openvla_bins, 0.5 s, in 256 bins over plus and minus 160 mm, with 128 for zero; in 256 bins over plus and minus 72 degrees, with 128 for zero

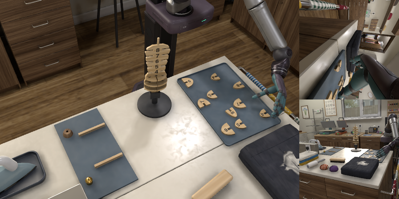R 479 27 1337, -72 68 15, 50 65 -57, 96, tips 15 -12 123, 21 106 124, 4 106 125, -12 107 122, -27 101 104. Base. Camera 1950, 1 -66 -75

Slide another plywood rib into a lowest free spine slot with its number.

132 133 132 128 129 129 255 128 128 128 128 128 128 128 128 128 128 128 128 128 128 128 128 128 128
